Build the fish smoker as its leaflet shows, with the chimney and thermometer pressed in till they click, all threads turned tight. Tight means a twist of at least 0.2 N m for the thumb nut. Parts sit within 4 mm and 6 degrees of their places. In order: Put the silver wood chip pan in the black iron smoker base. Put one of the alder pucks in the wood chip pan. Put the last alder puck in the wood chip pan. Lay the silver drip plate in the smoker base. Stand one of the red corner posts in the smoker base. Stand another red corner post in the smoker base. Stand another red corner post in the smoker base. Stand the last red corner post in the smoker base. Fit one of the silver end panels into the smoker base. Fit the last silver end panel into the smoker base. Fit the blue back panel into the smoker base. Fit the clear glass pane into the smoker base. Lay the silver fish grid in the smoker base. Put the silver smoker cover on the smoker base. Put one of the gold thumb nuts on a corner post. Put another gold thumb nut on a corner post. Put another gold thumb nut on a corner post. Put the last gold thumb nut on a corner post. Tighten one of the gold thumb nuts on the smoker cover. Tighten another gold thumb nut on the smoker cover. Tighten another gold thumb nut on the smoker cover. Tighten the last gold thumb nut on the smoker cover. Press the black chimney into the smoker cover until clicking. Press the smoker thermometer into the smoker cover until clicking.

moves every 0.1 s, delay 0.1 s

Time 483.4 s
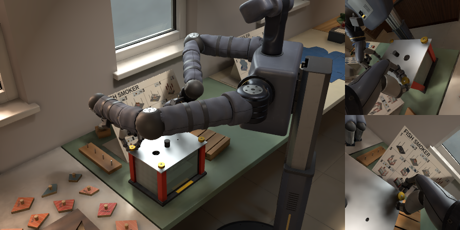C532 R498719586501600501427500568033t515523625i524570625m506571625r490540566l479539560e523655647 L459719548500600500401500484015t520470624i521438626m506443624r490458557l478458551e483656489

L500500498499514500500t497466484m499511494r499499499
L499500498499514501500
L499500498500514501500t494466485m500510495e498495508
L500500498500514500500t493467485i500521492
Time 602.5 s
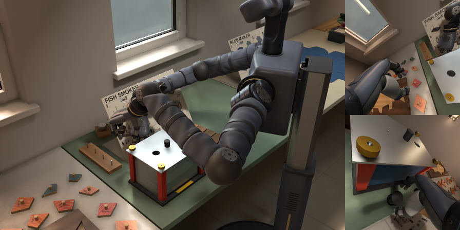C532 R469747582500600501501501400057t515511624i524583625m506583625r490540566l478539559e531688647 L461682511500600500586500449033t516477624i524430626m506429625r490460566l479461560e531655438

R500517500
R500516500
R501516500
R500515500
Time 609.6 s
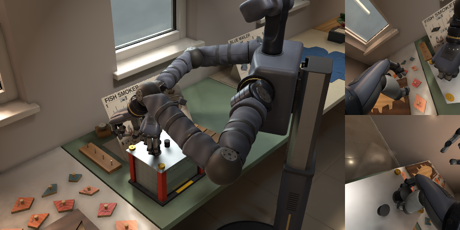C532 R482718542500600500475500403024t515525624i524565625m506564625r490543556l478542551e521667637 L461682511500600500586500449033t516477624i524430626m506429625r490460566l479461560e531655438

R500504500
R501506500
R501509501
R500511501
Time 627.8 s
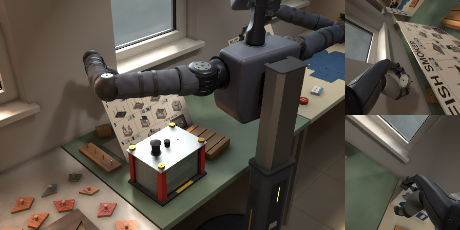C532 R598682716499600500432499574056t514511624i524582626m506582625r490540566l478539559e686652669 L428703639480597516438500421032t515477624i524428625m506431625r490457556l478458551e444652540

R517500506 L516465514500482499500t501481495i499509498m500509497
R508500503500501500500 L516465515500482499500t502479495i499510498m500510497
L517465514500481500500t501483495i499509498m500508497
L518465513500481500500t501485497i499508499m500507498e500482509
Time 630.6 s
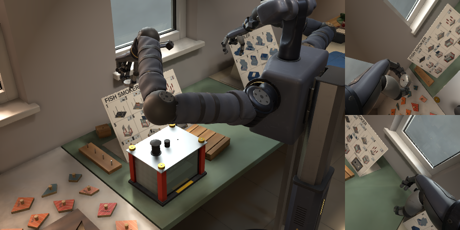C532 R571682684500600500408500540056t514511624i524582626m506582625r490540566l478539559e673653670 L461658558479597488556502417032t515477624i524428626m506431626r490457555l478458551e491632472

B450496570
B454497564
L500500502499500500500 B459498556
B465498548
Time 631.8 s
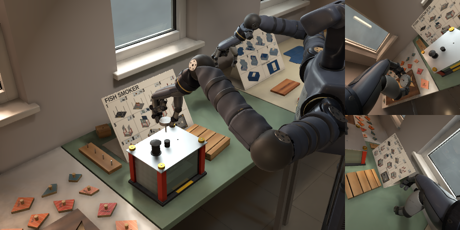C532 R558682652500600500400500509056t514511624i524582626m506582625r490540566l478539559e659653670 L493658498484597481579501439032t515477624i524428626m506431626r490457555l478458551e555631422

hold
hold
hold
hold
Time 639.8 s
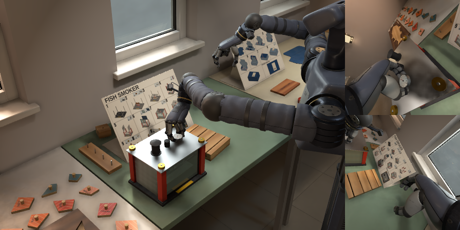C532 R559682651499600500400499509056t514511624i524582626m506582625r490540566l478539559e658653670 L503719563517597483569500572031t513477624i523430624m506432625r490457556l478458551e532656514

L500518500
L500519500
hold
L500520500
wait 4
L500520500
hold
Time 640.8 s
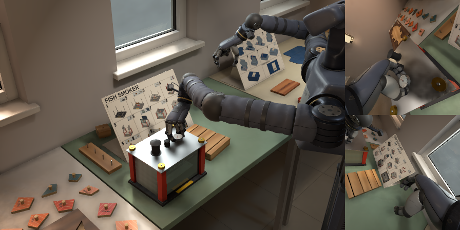C532 R560681651499600500400499509056t514511624i524582626m506582625r490540566l478539559e658653670 L503719563516597483569501572031t512477624i523430624m506433624r490457556l478458551e532656514

hold
L500519500
L500516500
L500513500
L500510500
L500508500
L500505500
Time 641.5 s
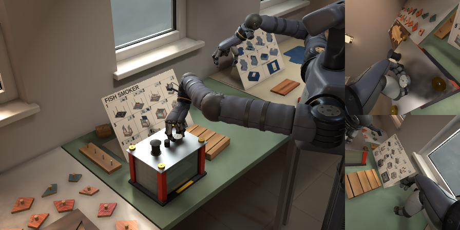C532 R559682651499600500400499509056t514511624i524582626m506582625r490540566l478539559e658653670 L503719563517597483569500572031t512477624i524430624m506432625r490457556l478458551e532656513

L500502500
L500500500
L500497500
L500495500
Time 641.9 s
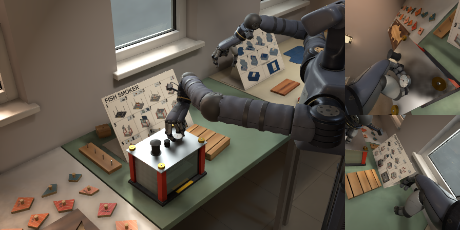C532 R559682651500600500400500509056t514511624i524582626m506582625r490540566l478539559e658653670 L503718563519597483570499572031t513477624i524430625m506432625r490457556l478458551e532656513

L500495500t504470490i498514497m499514495
Lt503473492i498512497m500512496
hold
Lm500513495
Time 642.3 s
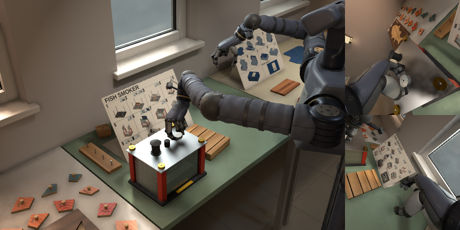C532 R558682651500600500400500509056t514511624i524582626m506582625r490540566l478539559e658653670 L503717563519597484570498572031t513477624i524429625m506432625r490457556l478458551e532655513

hold
B500500500
L501502500
L501504500
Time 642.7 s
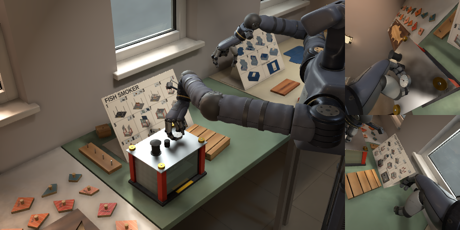C532 R558682651500600500400500509056t514511624i524582626m506582625r490540566l478539559e658653670 L503717563519597484570498572031t513477624i524429625m506432625r490457556l478458551e532655513

L500504499
L500503499
L500503500
L500503500
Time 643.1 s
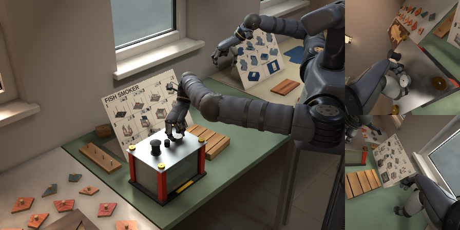C532 R558682651500600500400500509056t514511624i524582626m506582625r490540566l478539559e658653670 L503718563519597484570498572031t513477624i524429625m506432625r490457556l478458551e532656513

Lt503471491i498513497m500514495
Lt503468489i498515496m500515494
Lt504465487i498517495m499517493
Lt504463486m499518493
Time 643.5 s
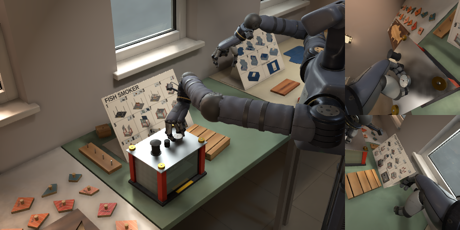C532 R559682651500600500400500509056t514511624i524582626m506582625r490540566l478539559e658653670 L503719563519597483570499572031t513477624i524430625m507432625r490457556l478458551e532656513

Li498517495
hold
L500500500
hold
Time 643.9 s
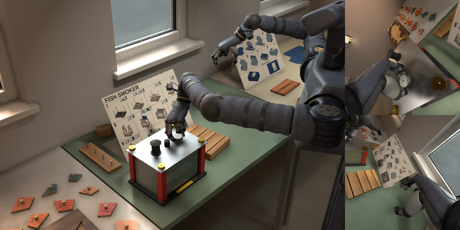C532 R559682651500600500400500509056t514511624i524582626m506582625r490540566l478539559e658653670 L503719563519597483570499572031t512476624i524430625m506432625r490457556l478458551e532656513

hold
hold
L500500500
hold
hold
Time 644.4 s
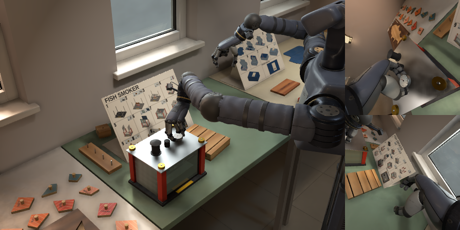C532 R559682651500600500400500509056t514511624i524582626m506582625r490540566l478539559e658653670 L503718563519597483570498572031t512476624i524430625m506432625r490457556l478458551e532656513

hold
Lt505465488m499517493
Lt502482496i499508498m500509497
Lt500501500i500499500m501500500
Lt500501500i500498500m500498500
Lt500502500i500497500m500497500
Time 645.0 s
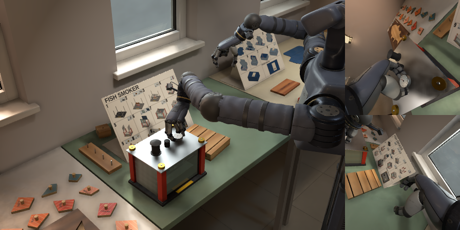C532 R558682651500600500400500509056t514511624i524582626m506582625r490540566l478539559e658653670 L503718563519597484570498572032t512478624i525429625m506432625r490457556l478458551e532656513

Lt500503500i500496500m500496500
Lt501509499i500492500m500491500r500502502l500501502
Lt502509500i499492501m500491500r500501504l500501503
Lt502505500i499496500r500502507l501502506
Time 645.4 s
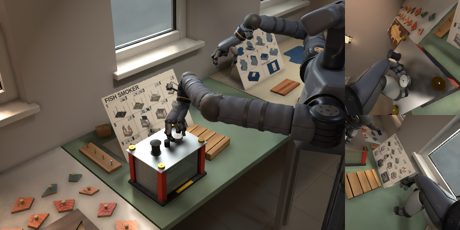C532 R558682651500600500400500509056t514511624i524582626m506582625r490540566l478539559e658653670 L503718563519597484570498572042t512482624i525424625m506426625r490457556l478458551e532656513

Lt502501500m500494500l500501504
Lm500494500r500500504
Lr500500502l500500502
Lm501494500r500500502
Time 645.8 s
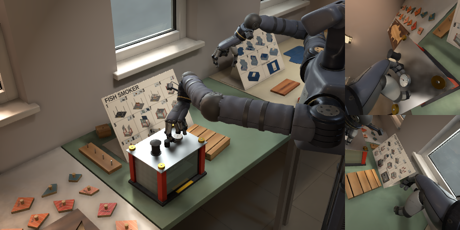C532 R559682652500600500400500509056t514511624i524582626m506582625r490540566l478539559e658653670 L504718564519597484570498572051t514487624i524420625m506422625r490459563l478460556e532656513

hold
Lm501493501r500500502l501500501
Lr500501501
L498501498501502501500m501493501l500500501
L498502497502506502500m501493501
L497502497503508503500l500501501
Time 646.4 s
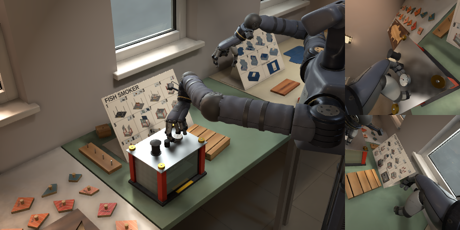C532 R559682652500600500400500509056t514511624i524582626m506582625r490540566l478539559e658653670 L504718564518597484570499571052t515487624i524420625m506421625r490460566l479460558e532656513

L497502498504509503500
L496502498504510502500
L495502498504511502500m503492500
L495502498504511502500
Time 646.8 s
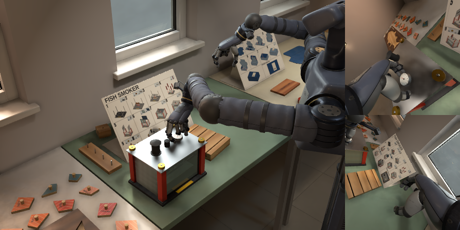C532 R559682651499600500400499509056t514511624i524582626m506582625r490540566l478539559e658653670 L505718563512598486579499562051t515487624i524420625m505422625r490460566l479461559e530655508

L495502498504511502500
L495502497504511502500m503489501
L495502496504510502500m502488501
L496501496505510502500
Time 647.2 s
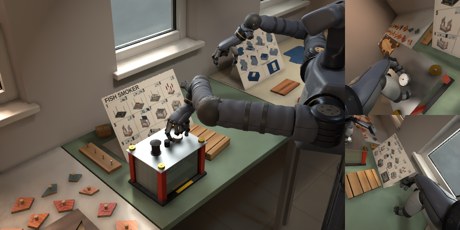C532 R559682652500600500400500509056t514511624i524582626m506582625r490540566l478539559e658653670 L504719564506599490588500548051t515487624i524420625m508422625r490460566l479461559e528654502

L497501495505510501500
L498500495504509501500e497495484
L499500496504509502500m499497500
L499500498504509502500m498500500
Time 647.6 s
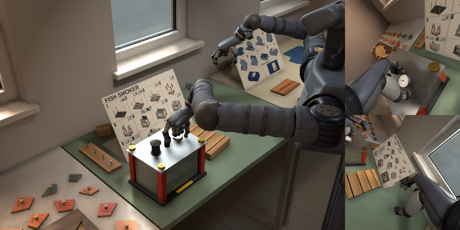C532 R558682651500600500400500509056t514511624i524582626m506582625r490540566l478539559e658653670 L503719563502600495594499535055t515487624i524420625m509413626r490460566l479461559e527652495

L500500498504508501500m498502499
L500499499503505500500m498505499
Lm499506500
Lm499506500
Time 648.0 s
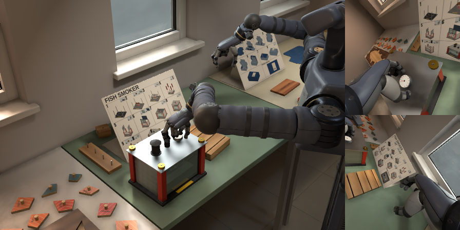C532 R558682651500600500400500509056t514511624i524582626m506582625r490540566l478539559e658653670 L503719562500600500597500524055t515487624i524420625m507414625r490460566l479461559e526652489

hold
Lm499503500
hold
Lm500500501
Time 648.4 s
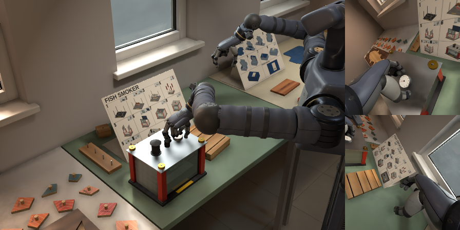C532 R559682651500600500400500509056t514511624i524582626m506582625r490540566l478539559e658653670 L503719563500600501597499524052t515487624i524420625m506421625r490460566l479461559e526652489

Lm500499500
hold
L501500501
L501498502
L501498502
hold
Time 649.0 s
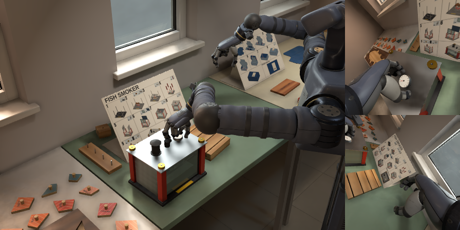C532 R559682651500600500400500509056t514511624i524582626m506582625r490540566l478539559e658653670 L503719563501600501597499524052t515487624i524420625m506420625r490460566l479461559e526652490

hold
L500499500t500499500m500501500
Lt500495500i500505500m500505500
hold
Lt500495500m500505500
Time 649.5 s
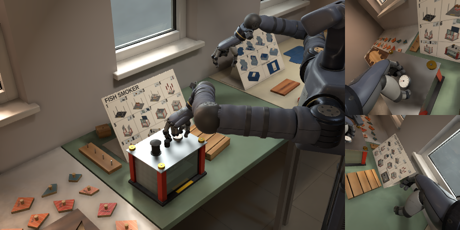C532 R558682651500600500400500509056t514511624i524582626m506582625r490540566l478539559e658653670 L503718563501600501597499524047t515485624i524423625m506422625r490460566l479461559e526652490

Lt500496500i500504500m500505500
Lt500496500i500504500m500505500
Li500504500m500505500
Lt500497500i500504500m500505500
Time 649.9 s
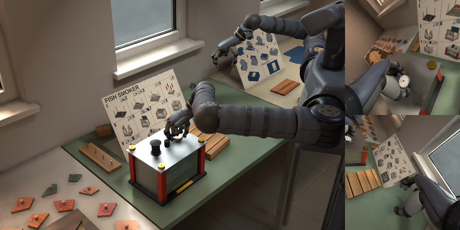C532 R558682651500600500400500509056t514511624i524582626m506582625r490540566l478539559e658653670 L503718563500600501597499524037t515480624i524428625m506428625r490460566l479461559e526652490

Lt500501500i500504500m501500500
Lt500499500i500499500m500501499
Lt501488498i499504499m500506498r500500499l500500499
Lt502478495i499508498m499511496r500500497l501500497
Lt502475493i499511497m500512496
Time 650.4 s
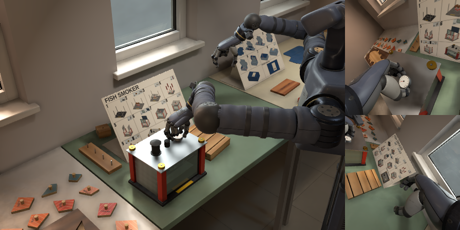C532 R558682651500600500400500509056t514511624i524582626m506582625r490540566l478539559e658653670 L503718563500600501597499524035t515479624i524429625m506430625r490460566l478461559e526652490

Lt502476493i499512497m500513496r500500497l501499497
Lt502476493i498513497r500500497l501499497
L500500500m499514495
Lt502475493r500500497l500500498
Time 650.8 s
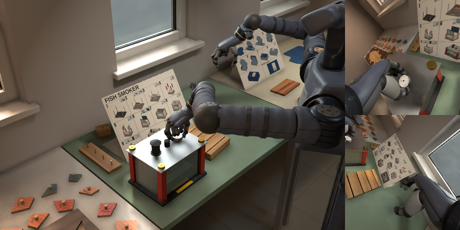C532 R558682651500600500400500509056t514511624i524582626m506582625r490540566l478539559e658653670 L503718563501600501597499524032t515477624i524430625m507431625r490460562l479460555e526652490

Lt502474492m499514495r500500497l500500498
L500500500500498500500t503467488i498516495m500517493l500500498
L501500500500495500500t503465487i498517495m500518493r500499498l500499498
L501500500500495500500
